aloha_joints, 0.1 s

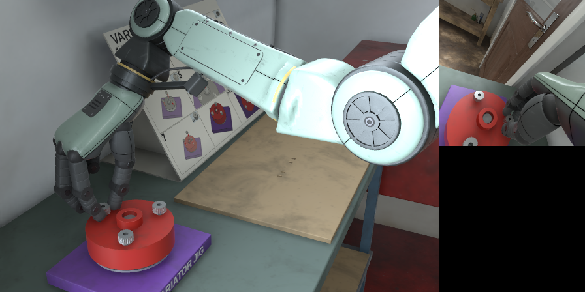R joints 13 31 71 36 -93 -74, 681 -13 892, 0 0 -100, 41 91 0, 11, tips 19 41 149, 32 70 151, 8 71 150, -14 48 79. Torso joints 704. Camera 238 451 1278, 44 -79 -43, -88 -48 0
[0.229, 0.541, 1.238, 0.629, -1.622, -1.294, 0.09, 0.019, 0.041, 0.149, 0.032, 0.070, 0.151, 0.008, 0.071, 0.150, -0.014, 0.048, 0.079, 0.704]

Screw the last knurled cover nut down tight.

[0.217, 0.440, 1.400, 0.553, -1.503, -1.008, 0.00, 0.021, 0.061, 0.142, 0.029, 0.060, 0.147, 0.007, 0.063, 0.146, -0.014, 0.048, 0.075, 0.703]
